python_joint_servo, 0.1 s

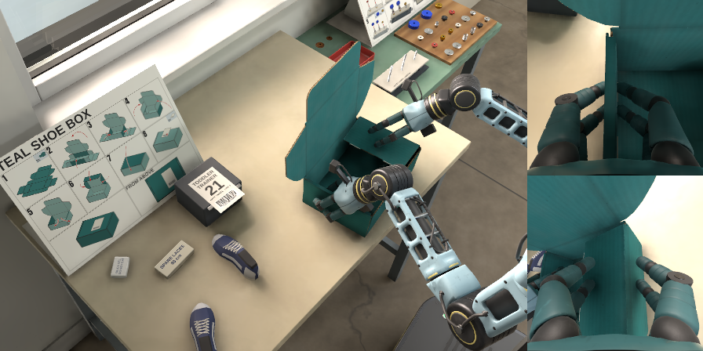R joints -5 8 -10 117 23 -65 113, 496 -117 873, 61 40 -68, 1 -87 -49, 54, tips 18 -34 131, 19 36 131, -19 39 131, -19 -39 131. L joints 3 4 -27 103 -14 -73 118, 510 111 819, 59 4 -80, 1 -100 -4, 6, tips 18 8 129, 19 -14 130, -19 -13 130, -19 9 128. Torso joints 733. Base. Camera 197 792 1866, 36 -50 -79, -80 -60 1
right.servo_j([-0.094, 0.145, -0.182, 2.038, 0.396, -1.139, 1.965])
right.gripper.move(0.054)
right.move_thumb(0.018, -0.034, 0.131)
right.move_index(0.019, 0.036, 0.131)
right.move_middle(-0.019, 0.039, 0.131)
right.move_ring(-0.019, -0.039, 0.131)
left.servo_j([0.053, 0.067, -0.465, 1.803, -0.243, -1.271, 2.064])
left.gripper.move(0.006)
left.move_thumb(0.018, 0.008, 0.129)
left.move_index(0.019, -0.014, 0.130)
left.move_middle(-0.019, -0.013, 0.130)
left.move_ring(-0.019, 0.009, 0.128)
torso.move(0.733)
base.move(0.000, 0.000, 0.000)

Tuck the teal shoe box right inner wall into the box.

right.servo_j([-0.069, 0.137, -0.238, 2.016, 0.267, -1.180, 1.982])
right.gripper.move(0.051)
right.move_thumb(0.018, -0.033, 0.131)
right.move_index(0.019, 0.032, 0.131)
right.move_middle(-0.019, 0.034, 0.131)
right.move_ring(-0.019, -0.036, 0.131)
left.servo_j([0.047, 0.070, -0.466, 1.802, -0.247, -1.255, 2.069])
left.gripper.move(0.000)
left.move_thumb(0.018, 0.005, 0.127)
left.move_index(0.019, -0.008, 0.128)
left.move_middle(-0.019, -0.008, 0.128)
left.move_ring(-0.019, 0.004, 0.126)
